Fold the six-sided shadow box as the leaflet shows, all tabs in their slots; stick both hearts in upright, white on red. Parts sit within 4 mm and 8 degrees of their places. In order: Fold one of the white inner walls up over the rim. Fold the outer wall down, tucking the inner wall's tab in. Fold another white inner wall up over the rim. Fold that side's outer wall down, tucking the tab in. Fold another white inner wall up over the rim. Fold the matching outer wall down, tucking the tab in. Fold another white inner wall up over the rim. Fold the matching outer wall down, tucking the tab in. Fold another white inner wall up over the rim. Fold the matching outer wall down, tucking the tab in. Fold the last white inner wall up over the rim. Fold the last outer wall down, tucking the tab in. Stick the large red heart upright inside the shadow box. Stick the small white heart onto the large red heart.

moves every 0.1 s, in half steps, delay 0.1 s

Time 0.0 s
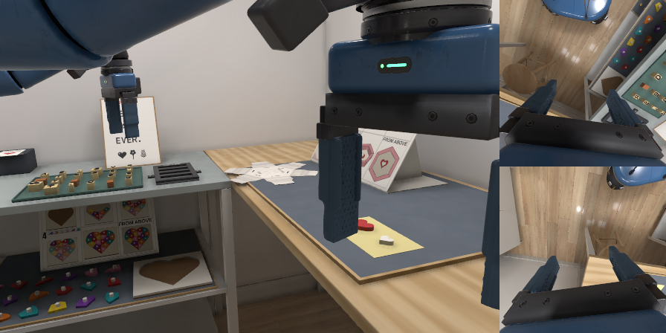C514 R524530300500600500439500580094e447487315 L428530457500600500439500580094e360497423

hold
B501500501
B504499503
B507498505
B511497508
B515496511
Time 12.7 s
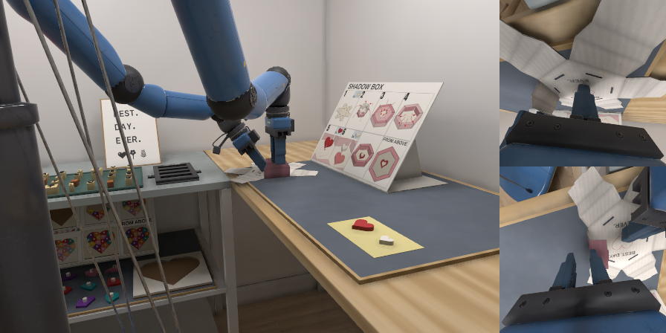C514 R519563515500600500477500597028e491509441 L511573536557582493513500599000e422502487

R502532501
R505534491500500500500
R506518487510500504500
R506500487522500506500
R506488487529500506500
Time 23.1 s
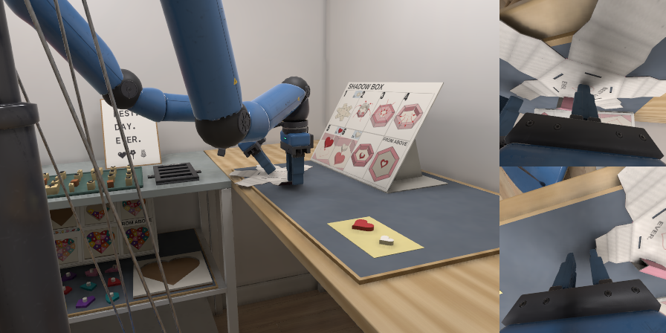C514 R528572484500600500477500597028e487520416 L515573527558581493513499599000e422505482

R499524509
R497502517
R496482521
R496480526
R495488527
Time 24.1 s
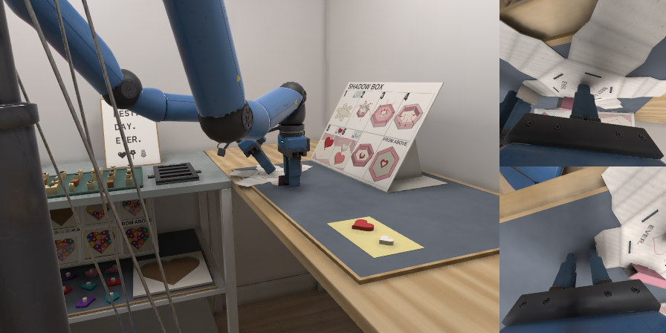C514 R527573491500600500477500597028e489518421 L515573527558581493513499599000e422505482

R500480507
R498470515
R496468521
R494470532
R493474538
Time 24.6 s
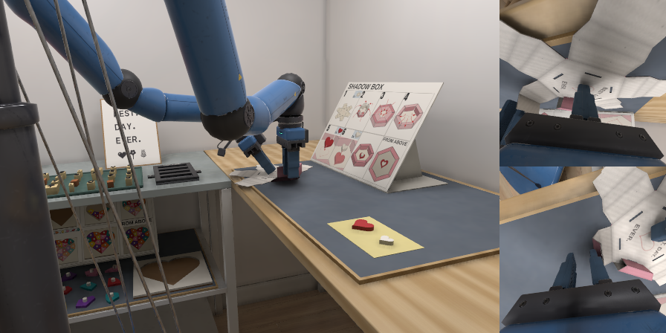C514 R526567494500600500478500597028e489518423 L515573527558581493513499599000e422505482

R491482541
R492490540
R493498538
R494506536
R496516526
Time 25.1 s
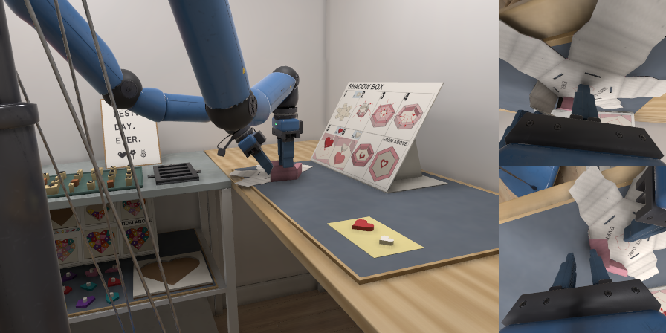C514 R523563505500600500477500597028e491514433 L515573527558581493513499599000e422505482

R499524513
R503532499
R505538489
R506526483508500503500
R505504484520500505500
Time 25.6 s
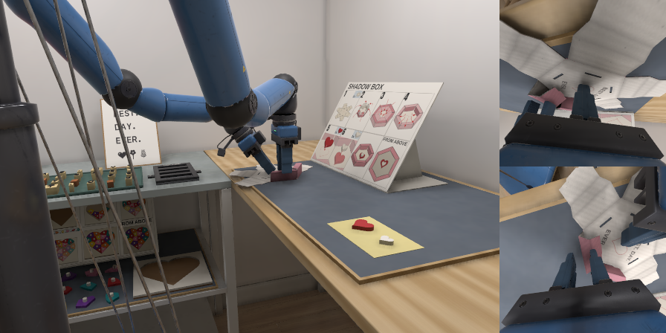C514 R523568506500600502477498597028e491513433 L515573527558581493513499599000e422505482

R506488487529500506500
R504480490531500507500
R503486495520500505500
R503496499
hold
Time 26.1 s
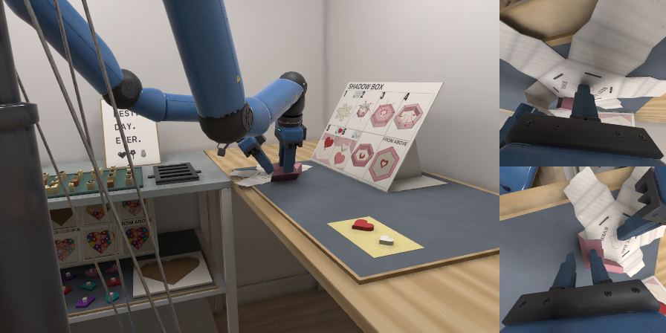C514 R524565503494597524478476594028e489519421 L515573527558581493513499599000e422505482

hold
R501510498508500503500
R501518498518500504500
R502524501518500504500
R502526508514502504500
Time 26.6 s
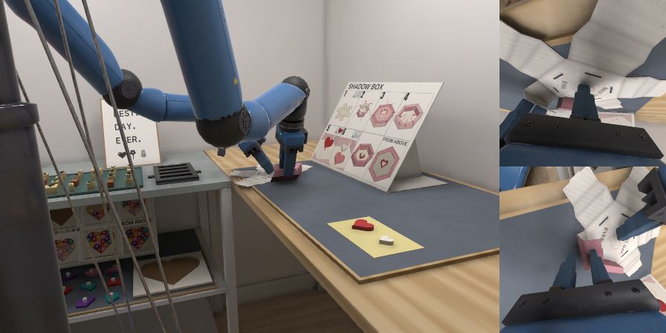C514 R524568503492594533479466592028e487520416 L515573527558581493513499599000e422505482

R499524516
R496518521498500499500
R495512523488500497500
R495508523479500496500
R497506520475500494500
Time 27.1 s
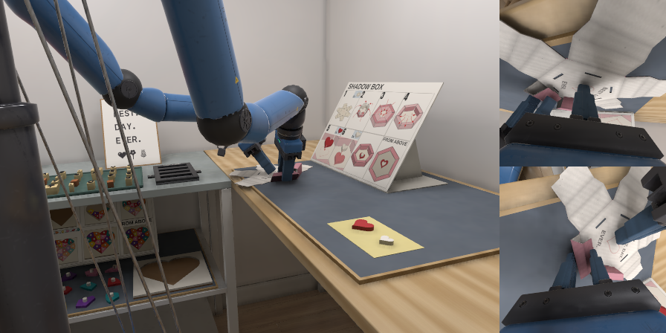C514 R523572508493596528479471593028e489518421 L515573527558581493513499599000e422505482

R497504517474500493500
R499502513471500494497
R499500509471500494509
R501498506482500496500
hold
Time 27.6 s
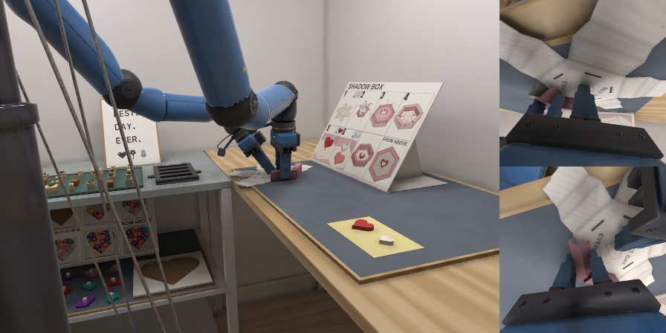C514 R522572511499600505478495597028e492513435 L515573527558581493513500599000e422505482

R502500501500500500490
hold
hold
hold
R501502503500500500506
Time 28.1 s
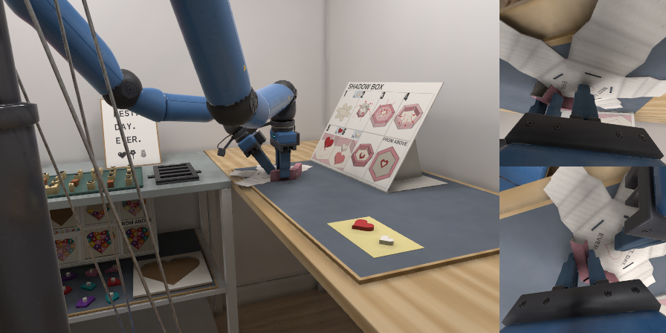C514 R522572511499600505478495597020e492513435 L515573527558581493513499599000e422505482

hold
hold
hold
hold
R502502501500500500490
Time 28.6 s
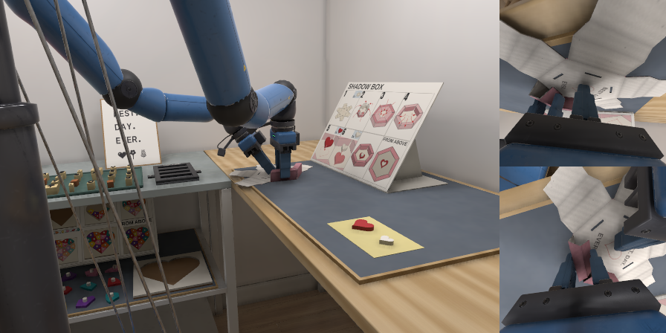C514 R522572511499600505478495597029e492513435 L515573527558581493513499599000e422505482

R502502501500500500490
R501502503499500502490
hold
R502502501500500500490
R502502501
hold
R501506503498500499500
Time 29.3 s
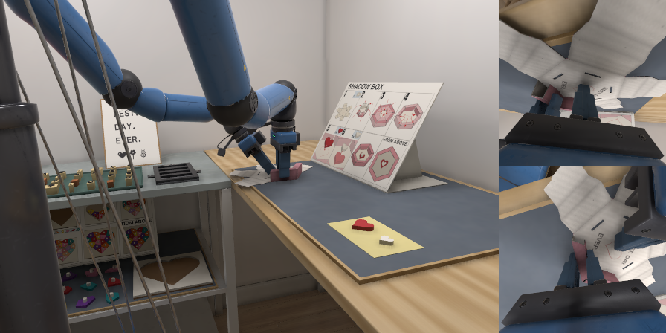C514 R522572511499600505478495597018e492513434 L515573527558581493513499599000e422505482

R501512503494500499500
R501518503492500497500
R501522503494500499500
R501522503 L498510499
R501518503497500501507 L498502499
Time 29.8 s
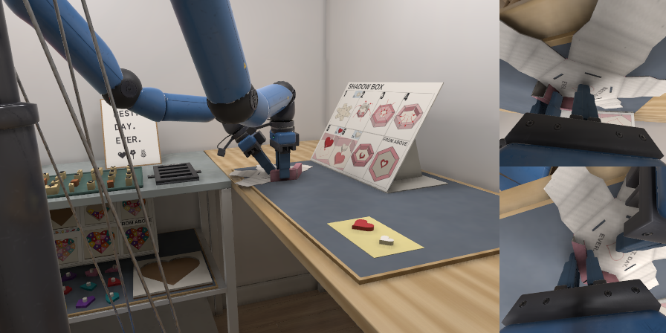C514 R522573511500600501478499597018e492511437 L515573527558581493513499599000e422505482

R501510503 L498494499
R500506500 L500486500
R506504501500490500500 L502484501
R513502506500476500500 L500490500
R521504508500460500500 L498496499
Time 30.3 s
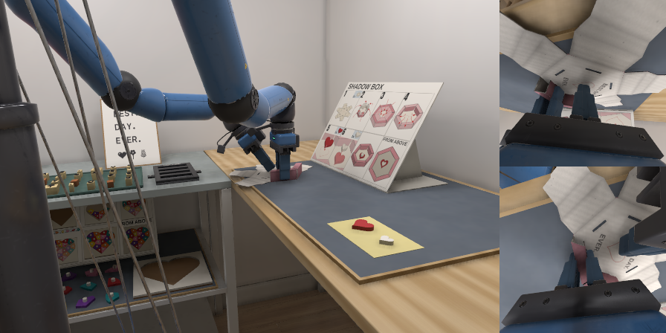C514 R523574511500600500472500596017e493511438 L515570527557582493513500599000e421506481

R526502511500446500500
R529502518500436500500 L499500502
R529504525500428500500 L499500502
R527504528500428500500
R521502527500434500500
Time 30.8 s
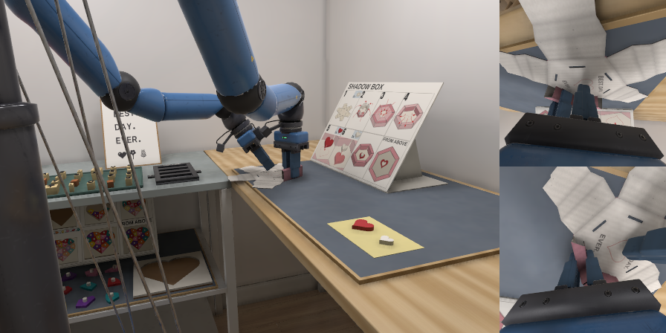C514 R529574515500600500429500570017e497506443 L514570527557582493513500599000e421506481

R515502526500444500500
R511502523500456500500
R507502516500472500500
hold
hold
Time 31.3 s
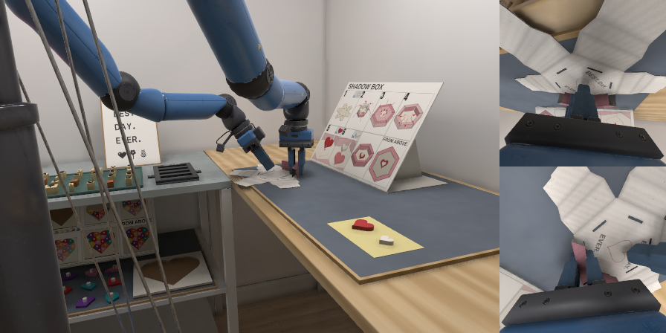C514 R534574522500600499405500530017e501500451 L514570527557582493513500599000e421506481

R500500500
hold
hold
hold
hold
R500500500500500500511
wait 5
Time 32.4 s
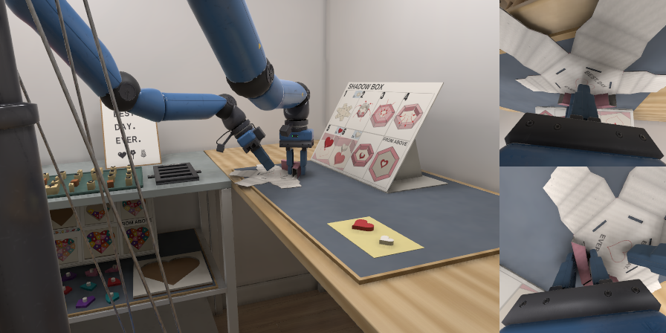C514 R534574522500600499404500530028e501500451 L514570527557582493513500599000e421506481

R496488491 L500500500
R490462470 L503504499
R486456447501514498500 L503508499
R488474429500542500500 L501510498
R489496418500566500500 L498510499
